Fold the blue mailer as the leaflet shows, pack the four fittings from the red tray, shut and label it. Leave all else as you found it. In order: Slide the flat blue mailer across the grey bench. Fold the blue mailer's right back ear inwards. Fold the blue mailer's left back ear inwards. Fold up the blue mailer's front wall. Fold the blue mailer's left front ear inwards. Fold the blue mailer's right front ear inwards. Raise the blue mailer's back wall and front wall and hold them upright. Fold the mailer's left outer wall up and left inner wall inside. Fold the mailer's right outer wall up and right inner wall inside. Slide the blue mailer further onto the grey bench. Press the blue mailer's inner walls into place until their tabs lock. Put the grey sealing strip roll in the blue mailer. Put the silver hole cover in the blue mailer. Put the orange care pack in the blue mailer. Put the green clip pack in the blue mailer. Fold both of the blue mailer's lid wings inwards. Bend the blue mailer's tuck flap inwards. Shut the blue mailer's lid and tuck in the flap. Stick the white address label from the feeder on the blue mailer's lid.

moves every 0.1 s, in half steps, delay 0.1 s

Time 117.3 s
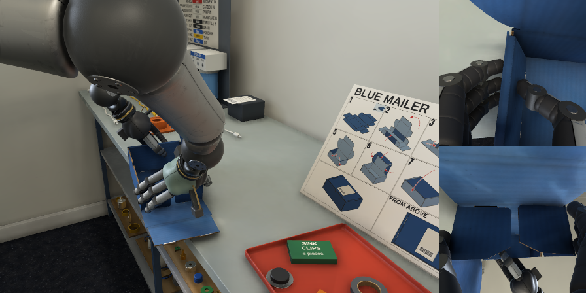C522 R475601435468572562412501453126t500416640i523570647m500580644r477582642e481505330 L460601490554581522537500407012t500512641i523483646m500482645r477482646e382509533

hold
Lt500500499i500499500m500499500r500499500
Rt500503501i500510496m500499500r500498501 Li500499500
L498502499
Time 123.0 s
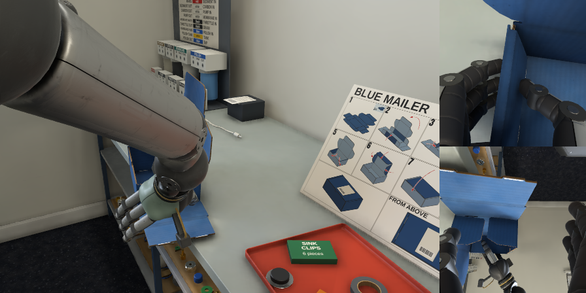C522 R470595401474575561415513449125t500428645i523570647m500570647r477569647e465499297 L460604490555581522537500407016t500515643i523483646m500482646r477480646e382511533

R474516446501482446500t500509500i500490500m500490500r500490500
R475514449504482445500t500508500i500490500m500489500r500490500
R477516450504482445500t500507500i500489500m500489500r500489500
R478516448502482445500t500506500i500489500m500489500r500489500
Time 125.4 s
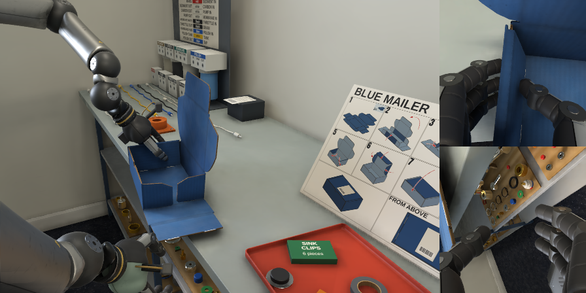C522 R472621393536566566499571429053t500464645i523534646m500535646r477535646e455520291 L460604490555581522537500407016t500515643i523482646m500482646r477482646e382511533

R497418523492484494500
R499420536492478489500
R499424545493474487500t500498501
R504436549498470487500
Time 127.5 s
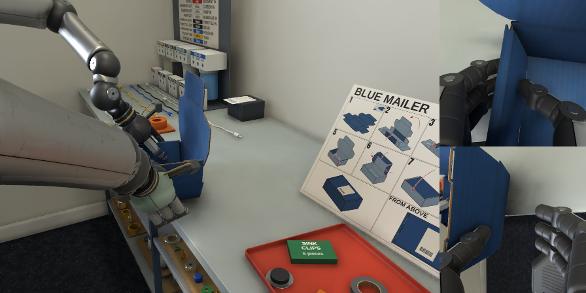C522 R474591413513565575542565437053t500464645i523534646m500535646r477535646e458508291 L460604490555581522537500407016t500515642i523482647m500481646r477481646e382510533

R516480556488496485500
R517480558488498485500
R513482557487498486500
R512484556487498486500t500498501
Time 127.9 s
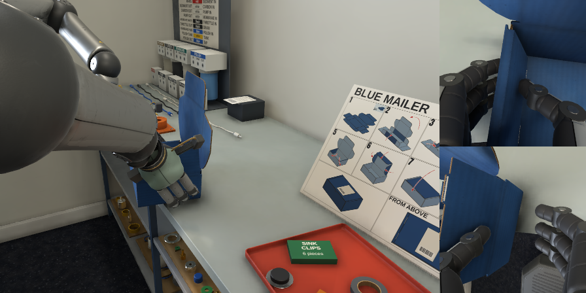C522 R478587425518569570550555433053t500464645i523534646m500535646r477535646e467509302 L460604490554581522537500407016t500515642i523482647m500481646r477481646e382510533

R510494555488500489500
R506504550491504495500
R501514550495504497500
R497524546495504497500
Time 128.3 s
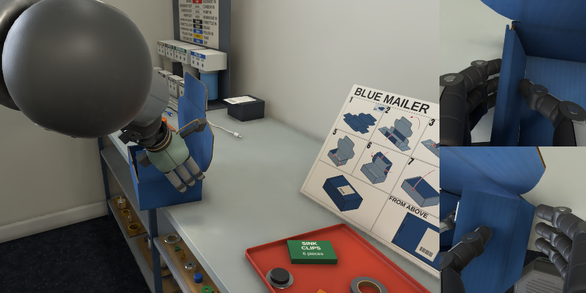C522 R480587436523573564553546429052t500465645i523534646m500535646r477535646e475509316 L460604490554581522537500407016t500515642i523482647m500481646r477481646e382511533

R495534536494504499500
R494536524494504499500t500497500e514512552
R496524512495504497500e509506534
hold
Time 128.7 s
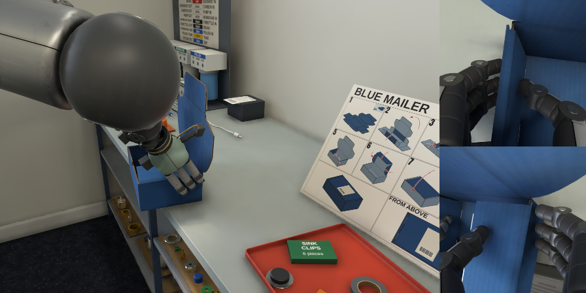C522 R480594443525575561551543425055t500462645i523534646m500535646r477535646e479513328 L460604490555581522537500407016t500515643i523482647m500482646r477481646e382511533

hold
hold
R496504500490506497500t500501500i500499500m500498500r500499500
R495510502479512493500t500505500i500496500m500496500r500496500
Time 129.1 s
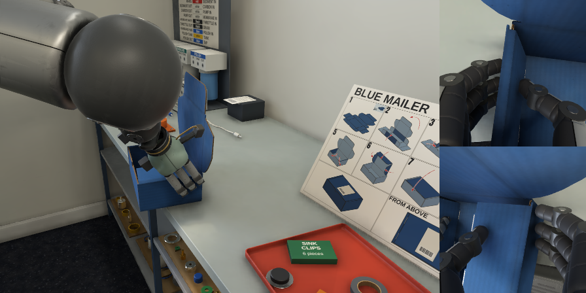C522 R480594443527576559550541424056t500461645i523534646m500535646r477535646e480513330 L460604490555581522537500407015t500515643i523483646m500482646r477481646e382511533

R496512503475514492500m500496500r500495500
R496510503475514492500t500505500i500496500m500495500
R497508501478514491500t500505500i500496500m500495500r500495500
R498508499480512492500t500503499i500499500m500499500r500499500
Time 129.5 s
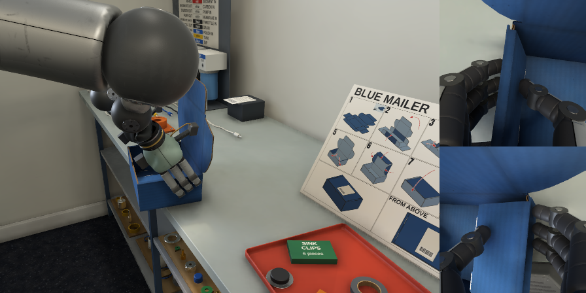C522 R479597443536583542544525414048t500465645i523531646m500530647r477531646e482512345 L460604490555581522537500407015t500515643i523483646m500482646r477481646e383511533

R499510497481510493500t500505499i500499500m500499500r500499500
R499510497485510494500t500507499i500498500m500498500r500498500
R500508496487508495500
R500508496488508496500i500498500m500497500
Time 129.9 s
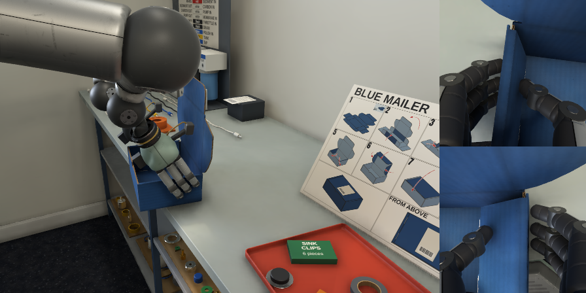C522 R479599443542586529538512408043t500467644i523529646m500528647r477528646e482512359 L460604490555581522537500407015t500515643i523483646m500482646r477481646e383511533

R498508495488508496500t500505500i500498500r500498500e496492547
R499508493488506496500t500505500i500498500m500498500r500498500e494486546
R500506496492504494500t500505500i500497500m500498500r500498500e492488541
R501504494495504493500t500505499m500498500r500498500
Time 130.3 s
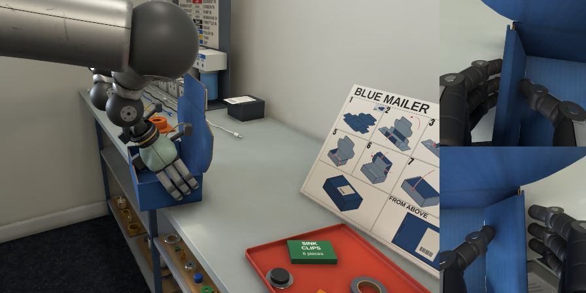C522 R479601442546587520534504406038t500470645i523526646m500526647r477526646e481511369 L460604490555581522537500407015t500515643i523483646m500482646r477481646e382511533

R499502493498502495500t500505499i500497500m500497500r500497500e495486522
R499504493498502495500t500505499e499484520
R499504493498502495500t500505499i500498500r500498500e496488521
R500502496501502494500t500505499m500498499r500498500e498488517
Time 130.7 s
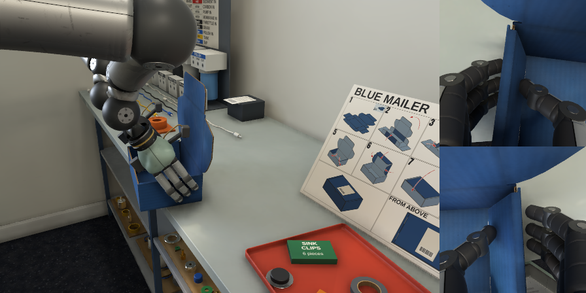C522 R479602441550585518533501405033t500472644i523523646m500523646r477523646e481508374 L460604490555581522537500407015t500515643i523483646m500482646r477481646e382510533

R500500496501500494500t500505499i500498500e497490514
R497500496501500494500e496492516
R497500496503500495500t500505499m500499500r500499500e497494510
R497500496503500495500
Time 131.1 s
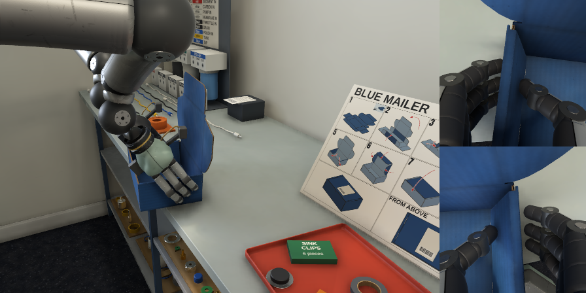C522 R480602440554582518532500405030t500473644i523521646m500521646r477522646e480506378 L460604490555581522537500407015t500515643i523483646m500482646r477481646e382511533

Rr500499500
R499498497t500506499i500499500m500499500r500499500
Rt500507499i500498500m500498500r500498500
Rt500508499m500498500
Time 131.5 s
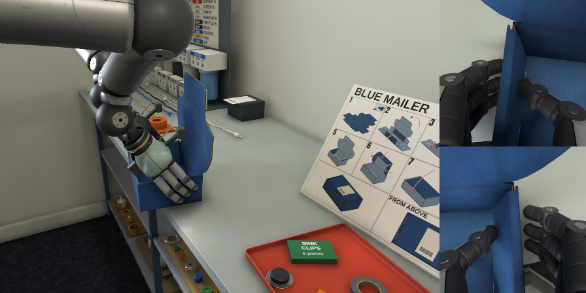C522 R480602440555581519532501405029t500474644i523521646m500520646r477521646e479505379 L460604490555581522537500407015t500515643i523483646m500482646r477481646e382510533

Rt500508498i500497499m500497499r500497499
Rt500509497i500496499m500496499r500496499
Rt500509497i500496499r500496499
Rt500509498m500497500
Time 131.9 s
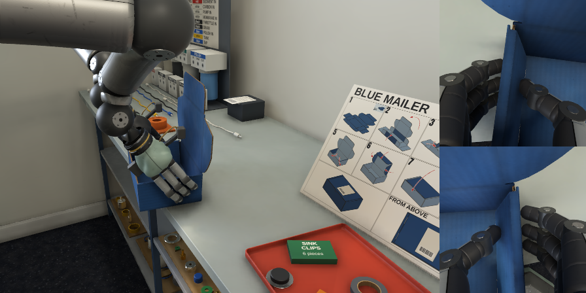C522 R480602440555581519532501405021t500478644i523517645m500517645r477518645e479505379 L460604490555581522537500407015t500515643i523483646m500482646r477481646e382510533

Rt500509498i500497500m500497500r500497500
Rt500509497i500496499m500496499r500497499 L498498499
R514500494500496500500t500511497i500495499m500495499r500496499 L507496495500496500500
R534500491498490499500t500512496i500494499m500494499r500495499 L522496489500490500500
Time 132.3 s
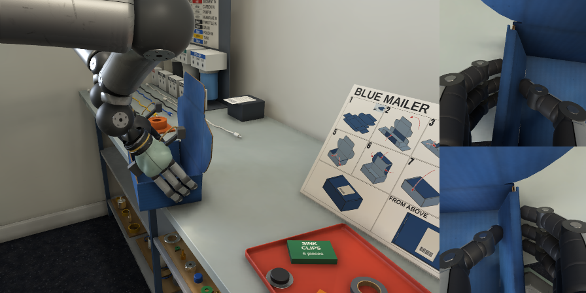C522 R480603440555581519532500405018t500480643i523516645m500516645r477516645e479505379 L460604490555581522537500407015t500515643i523483646m500482646r477481646e382510533

R548498486500486500500 L531496484500486500500
R550498486500486500500t500514495i500493498m500493498r500495499 L530496482500486500500
R548498486500486500500t500515495i500492498m500493498 L518496487
R544500489500486500500t500516494i500492497m500492497r500494498
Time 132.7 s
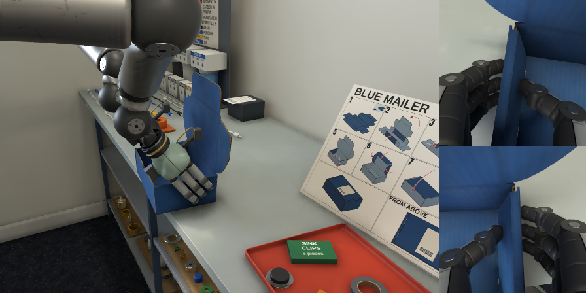C522 R490603439554581524541500409016t500481644i523516646m500515646r477514645e482502369 L466603486552581526546500411015t500515643i523484646m500483646r477481646e391513527

R530498491500490500500t500517493i500492497 L496498503503498499500
R515500492t500519492 Li500512495m500509496r500510497
Rt500520492 L494500508502500501500
R505500491t500521491
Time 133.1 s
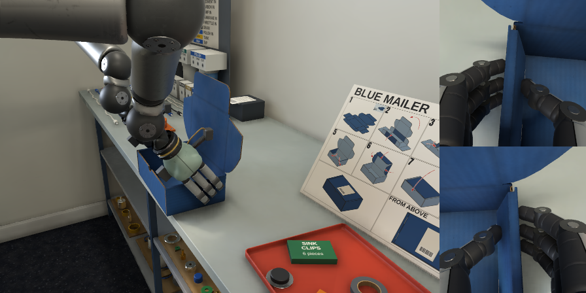C522 R494602439551581528546501411016t500480644i523514645m500513645r477513645e484500362 L467603485553581527546499411015t500516643i523485646m500484645r477484646e393513526

Rt500522491i500492497m500493497r500495498
Rt500523490m500492497r500494498 B505500500
B516500500
Rt500524489i500491497 B528500500
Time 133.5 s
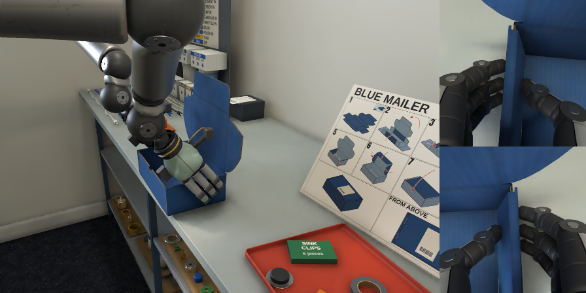C522 R495602439552581528546501411016t500480644i523514645m500513645r477512645e484500362 L468603486553581527546499411015t500516643i523485646m500484645r477484646e393513526

Rt500525489m500491497 B536500500
Rt500526488i500491496r500493497 B541500500
Ri500490496m500490496 B541500500
Rt500527487r500492497 B536500500
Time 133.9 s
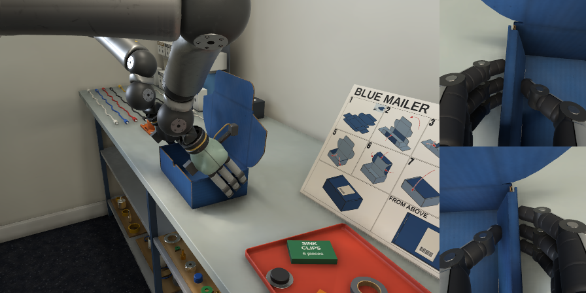C522 R511602447551581528546501411015t500480644i523513645m500513645r477512645e497500369 L483603494552581527546499411015t500516643i523485646m500484645r477484646e407513533

Ri500490496 B528500500
Rt500528486m500490496 B516500500
Lt500474486m500508497r500508497
hold
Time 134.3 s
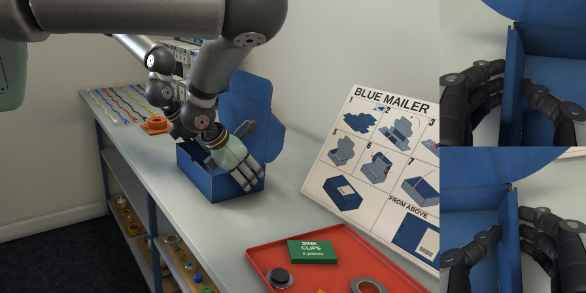C522 R520602452551581528546501411015t500480644i523513645m500513645r477512645e509500375 L493603499552581526546499411015t500516643i523485646m500484645r477484646e418513539

hold
hold
hold
hold
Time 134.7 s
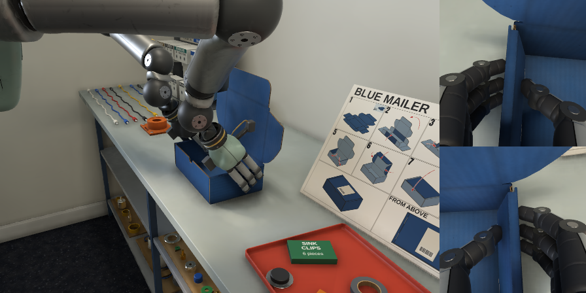C522 R519602451552581528546501411015t500480644i523513645m500513645r477512645e508500375 L492603498553581527546499411015t500516643i523485646m500484645r477484646e417513539

hold
hold
R496498498509492500500 L498498499494508495500
R496500495519486503500 L498500499487514486500
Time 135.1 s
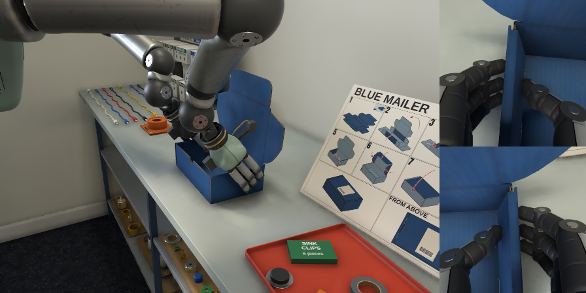C522 R519602452551581529547502412014t500481644i523514645m500513645r477512645e508500375 L492603498553581526546498411015t500516643i523484646m500484645r477484646e417513539

R494500495521484504500t500526487i500488495m500489495e501512420 L496498498486518484500
R494500495521482502500i500487495m500487495r500490497e498522413 L496496498484520483500
R495498497523482503500t500521489i500487496r500490497e492522419 L499496497484520483500
R495498497523482503500i500487496m500487496r500490497 L501498498485520481500
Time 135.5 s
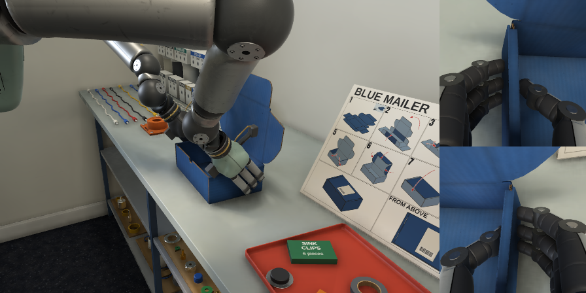C522 R519603451545576546556516419005t500489641i523512645m500511644r477510644e509502359 L492603498564576510534484407013t500514643i523484646m500483645r477483645e405512547

R494500499524480501500t500519490i500486495 L500498500485520481500
R492500498524480501500m500488496r500491497 L500498500485520481500
R491502500524480501500t500521489r500492498e486528450 L500498500486520479500
R491502500522480500500e482538452 L499498497485518481500
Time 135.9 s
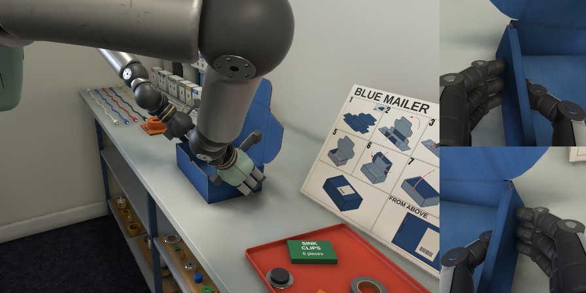C522 R519602450538568563566528430006t500486643i523511645m500510644r477509644e506505346 L492603499573568494519472406013t500514643i523483646m500484644r477483644e394513551

R490500502516486499500e487528468 L500498496491512486500
R490500502509492500500t500524486i500487494m500489496r500493498 Li500513495m500508499
R491502504
L503498495
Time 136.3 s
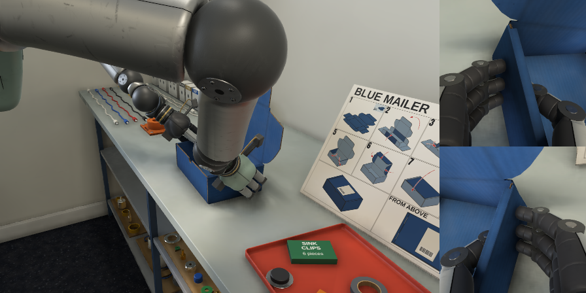C522 R519602450535563569569533435008t500485644i523512645m500511644r477509644e504509339 L492603499577563488512467406013t500514643i523484646m500484644r477483644e389514552

hold
hold
hold
L502500492503494508500t500487494i500507498m500504500r500504500
L502500488509484518500t500501500i500501500m500501500r500501500
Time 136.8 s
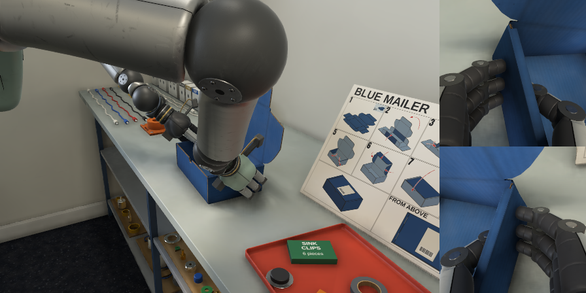C522 R519602450535563569569533435008t500485644i523512645m500511644r477510644e504509339 L492603499576564488513468406013t500514643i523484645m500484645r477483644e389514552

L505500487511482522500i500499500m500499500r500499500
L504500488513482523500i500501500m500501500r500501500
L506500489517482524500i500501500m500501500r500501499
L506502492517480527500t500501500i500501499m500501499r500501499
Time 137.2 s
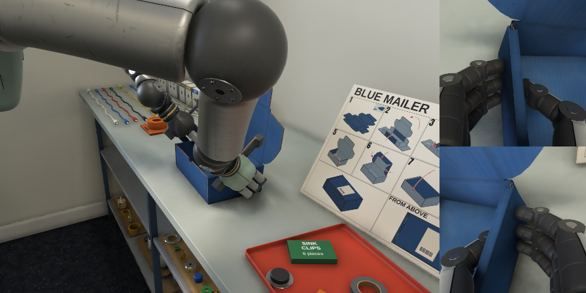C522 R519602450535563569569533435007t500486644i523512645m500511644r477510644e504509340 L492604498565576505531481407016t500515643i523482646m500482645r477481645e399512549

L505504494517480527500t500502500i500500499m500500499r500500499e598494445
L505502494519482528500
L505502494519482528500
L505502496518482525500t500502502i500498501m500496502r500496502
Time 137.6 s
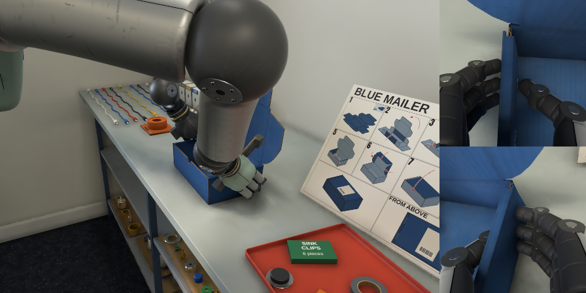C522 R518602450534563570569533436007t500486644i523512645m500511644r477510644e504509339 L493605498546586523545500411019t500516643i523480646m500480645r477480645e418510539

L502500496512488515500t500499502
hold
Rr500494499 Lt500496500
Lt500495500i500501500
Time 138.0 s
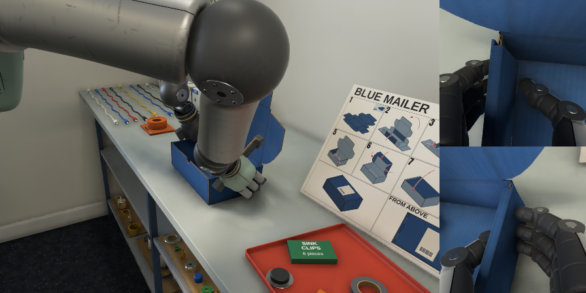C522 R518602450534563570570534437006t500486643i523511645m500510644r477510644e504510339 L493606497536588532550511414023t500516645i523477647m500476647r477476647e429511529

Lt500495500
Lt500496500
Lt500496500
Lt500495500
Lt500495498i500504499m500504499r500503499
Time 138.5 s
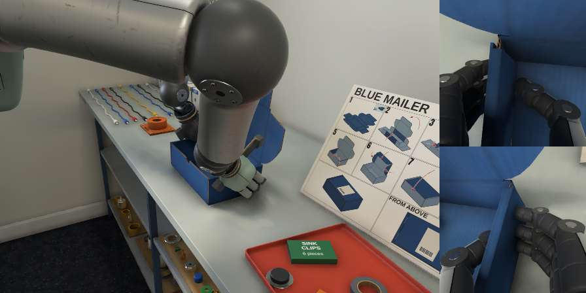C522 R518602450533563571570534437006t500486643i523511645m500510644r477510644e504510339 L493606497536587532551511414017t500511645i523476647m500476647r477476647e429511529

Lt500486493i500510497m500510498r500509498
Lt500477485i500516494m500516495r500515495
Lt500475484i500518494m500516495r500515495
Lt500475485m500516495r500515496
Lt500478487
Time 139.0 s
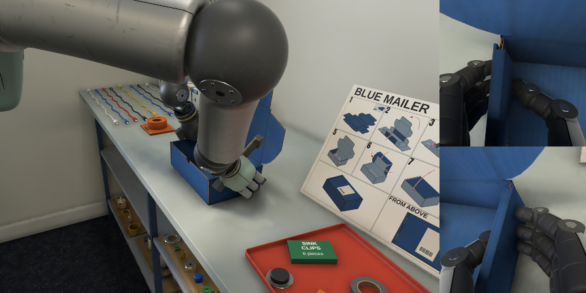C522 R518602450533563570570534437006t500486643i523511645m500510644r477510644e504510339 L493606498536587533551511415004t500503641i523481645m500481645r477482645e429511529

Lt500483490i500515495r500512496
Lm500513495
hold
hold
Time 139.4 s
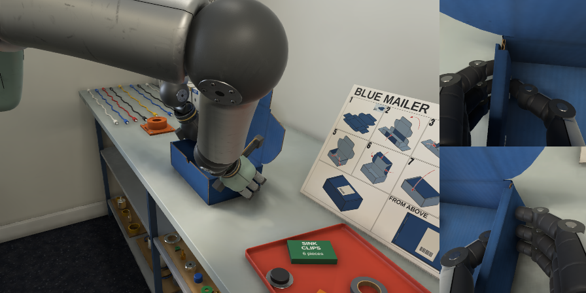C522 R518602450533563570570534437006t500486643i523511645m500510644r477510644e504510339 L493606498536587533551511415004t500503641i523481645m500482645r477482645e429511529

Rt500519490i500489496m500492498r500497500 L500498500493508487500t500487493i500512497m500510497r500509497
R495500504505496498500t500515492i500491497m500494499r500499501 L499496502488514476500t500491496i500510498m500508498r500507498
R496500507505496496500t500513493i500493497m500495499r500500501 L495496504487518473500t500494497i500508498m500506498r500505499
R496500507505496496500t500511494i500493497m500496499r500500501 L497496505488518471500t500498499i500505498m500504499r500502500
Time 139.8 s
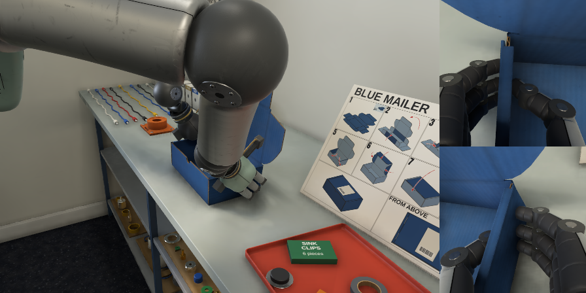C522 R518602450533562571571534438007t500486643i523512645m500511645r477511645e504510339 L493605498547584525545501411005t500504642i523481646m500482645r477482645e423511535

Rt500510495i500493497 L501496507486518470500t500499499i500504498m500502499r500501500
R497500505504498497500t500509496i500493498m500497500r500500501 L501496507486518470500m500502500
R497502505505496496500t500508496i500494498 L499494506486518470500r500501500
R497502505506496497500m500498500 L499494506486520470500t500498499i500503499m500501500r500500501
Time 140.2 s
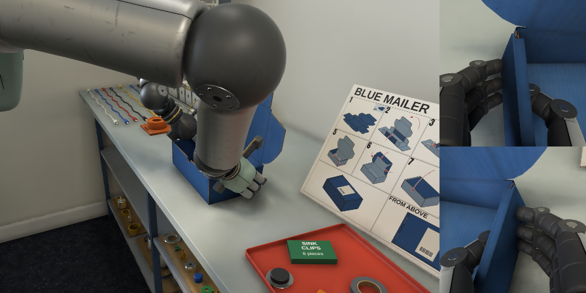C522 R519602450535560572571533439008t500486643i523513645m500511645r477512646e504511339 L494605499566574511532485407007t500506643i523481646m500481645r477482645e406511546

R499502506507494495500t500508497 L502496505488522471500t500497499m500502500
R500504504510492494500t500508497i500494498 L503498504489524474500t500496498m500503499r500502499
R503506504512490495500i500495498m500498500 L502498501487526473500t500495498i500506498m500506498r500504498
R505508503513488493500r500500499 L504500502487526473500t500496499i500508498r500507498
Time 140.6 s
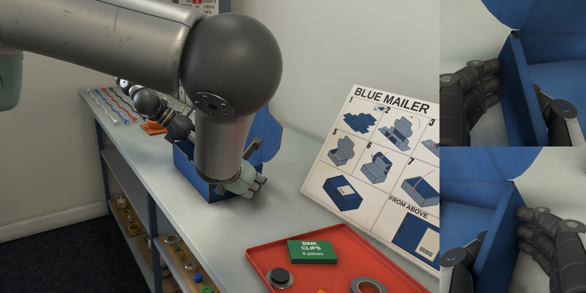C522 R519602451534554577574534443010t500484644i523513645m500512645r477512646e503513339 L494604501579561494514473405011t500506643i523478647m500478646r477478647e395513550

R504512502513486493500t500508497r500498499 L502504501488524476500i500509498r500508498
R503516499512486495500m500494499r500495499 L502508501490522479500
R503518499510488494500r500494499 L500512500494518486500
Rt500508498i500494499m500493498r500494498
